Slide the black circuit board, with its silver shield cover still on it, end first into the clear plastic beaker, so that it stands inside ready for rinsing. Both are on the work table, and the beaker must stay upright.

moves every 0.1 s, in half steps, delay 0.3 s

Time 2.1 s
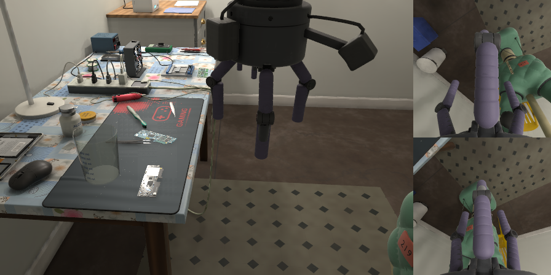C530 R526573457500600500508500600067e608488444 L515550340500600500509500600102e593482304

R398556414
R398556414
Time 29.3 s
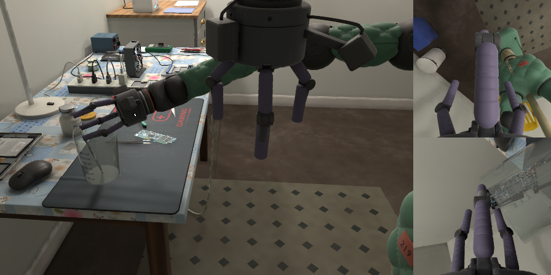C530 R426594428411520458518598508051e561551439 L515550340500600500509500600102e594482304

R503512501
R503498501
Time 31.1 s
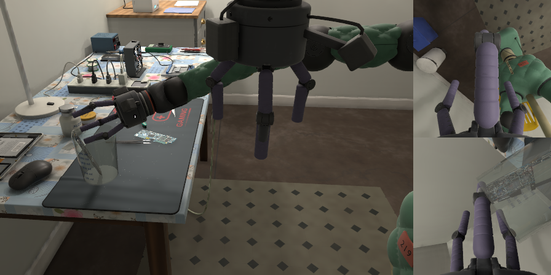C530 R426595427411520458518598508058e561551439 L515550340500600500509500600102e594482304

R508472505498500501540
R521448511498500501540
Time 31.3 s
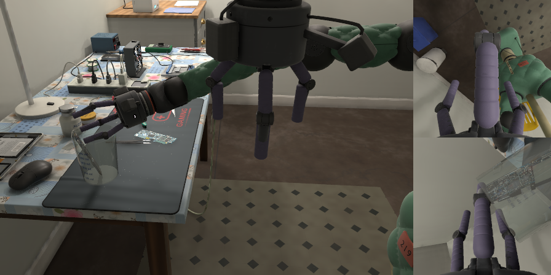C530 R426595427411520458518598508059e561551439 L515550340500600500509500600102e594482304

R537428519500500500540
R555416527500500500540
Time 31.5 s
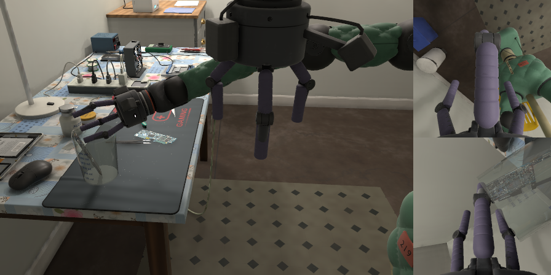C530 R427593428411520458518598508059e561549439 L515550340500600500509500600102e594482304

R569418532500500500540
R574432535499500498529
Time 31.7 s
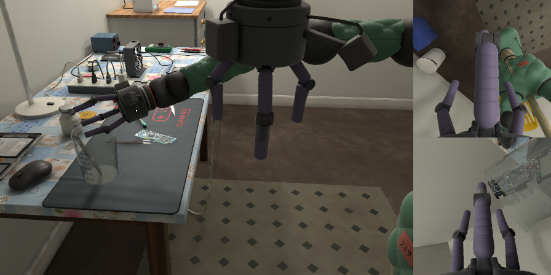C530 R429588429411519458518598507061e563544441 L515550340500600500509500600102e594482304

R570446534
R555464527
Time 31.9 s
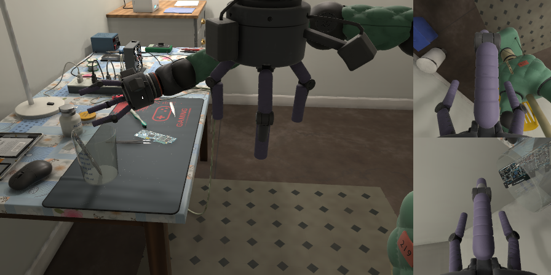C530 R435580431411519459518598507091e568536443 L515550340500600500509500600102e594482304

R538478518
R521488511
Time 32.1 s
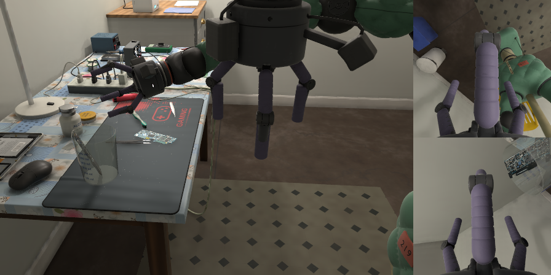C530 R441575434411519459518598507102e574528445 L515550340500600500509500600102e594482304

hold
hold
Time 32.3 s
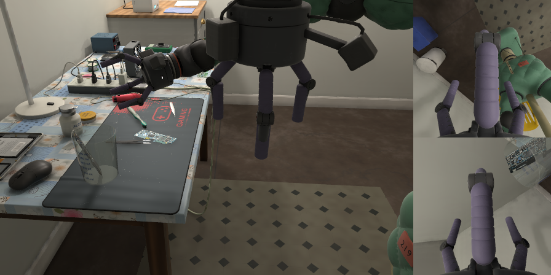C530 R444573436411520459518598507102e577525446 L515550340500600500509500600102e594482304

hold
R503500501
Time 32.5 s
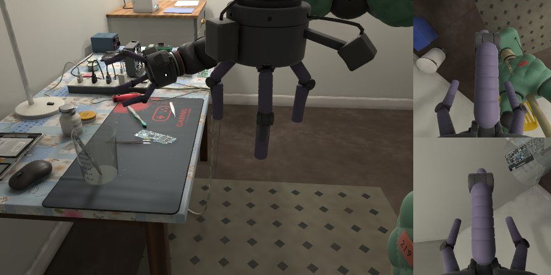C530 R446572436411520459519598507102e578524446 L515550340500600500509500600102e594482304

hold
hold
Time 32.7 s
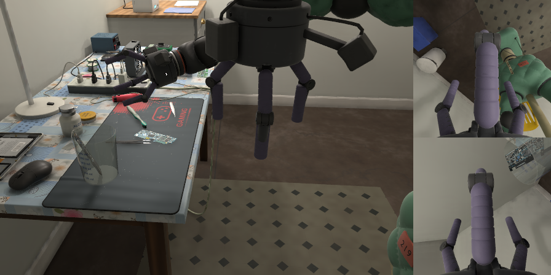C530 R446572437411520459519598507102e578524446 L515550340500600500509500600102e594482304

hold
hold
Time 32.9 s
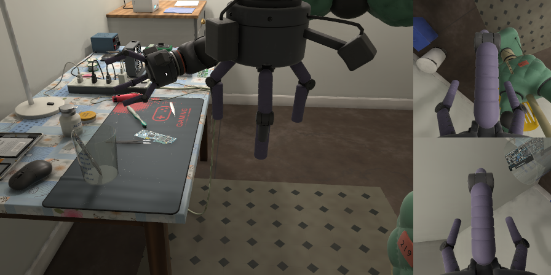C530 R446572437411520459519598507102e578524446 L515550340500600500509500600102e594482304

hold
hold
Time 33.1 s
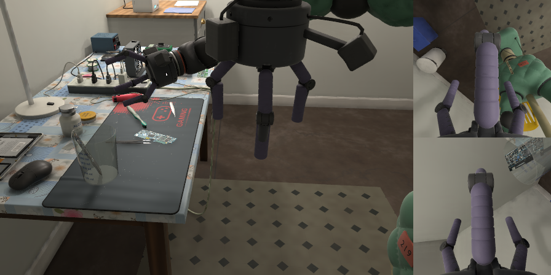C530 R446572436411520459519598507102e578524446 L515550340500600500509500600102e594482304

hold
hold
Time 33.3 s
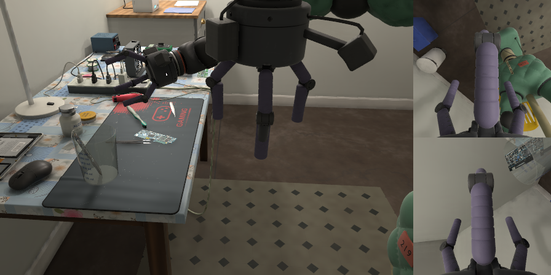C530 R446572436411520459519598507102e578524446 L515550340500600500509500600102e594482304

done
